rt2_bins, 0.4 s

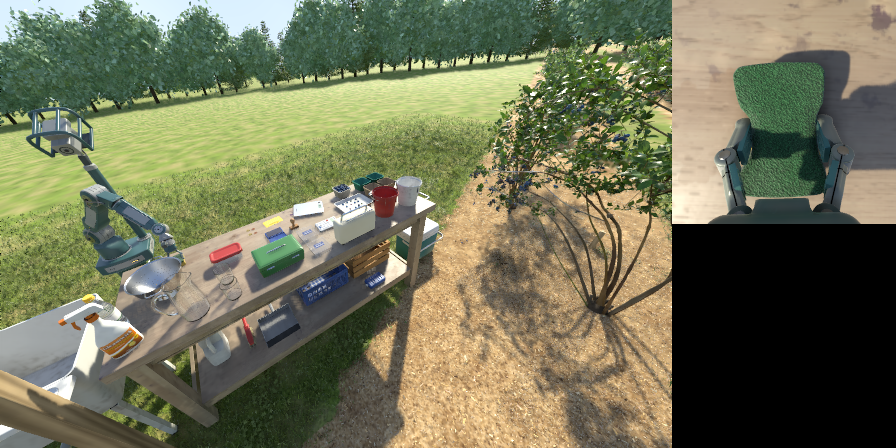R 498 387 901, 57 4 -82, 7 -100 0, 47. Base. Camera 1832 735 1751, -71 39 -58, 54 84 -9

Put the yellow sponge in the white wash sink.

0 120 107 128 128 128 128 89 128 128 128
